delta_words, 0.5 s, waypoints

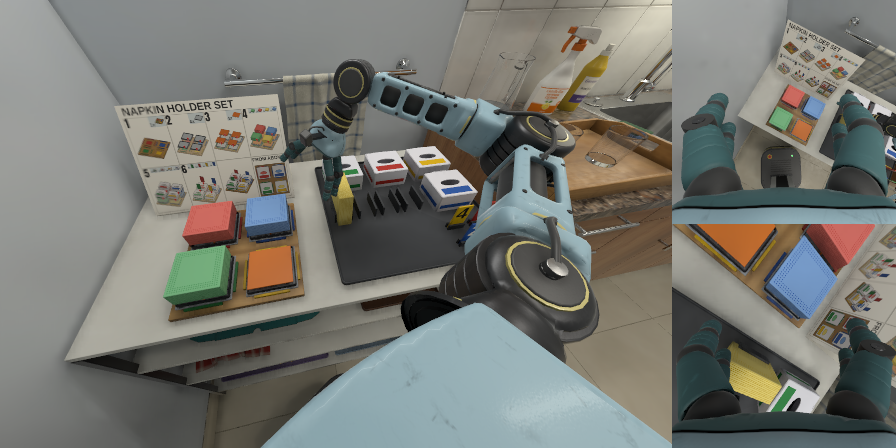R -65 331 447, -45 89 -5, -72 -33 61, 112, tips 18 -72 128, 19 72 128, -19 72 127, -19 -71 128. L -283 -108 195, -37 77 52, 77 -6 63, 112, tips 19 66 131, 19 -66 131, -19 -66 131, -19 66 131. Base. Head -41 49. Camera 503, 0 75 66, 100 0 0

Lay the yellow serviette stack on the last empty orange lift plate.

R right 67 up 8 away 29 tipnear 25 cw 21 tipleft 17t500500500i500500500m500500500r500500500 L right 0 B500500500
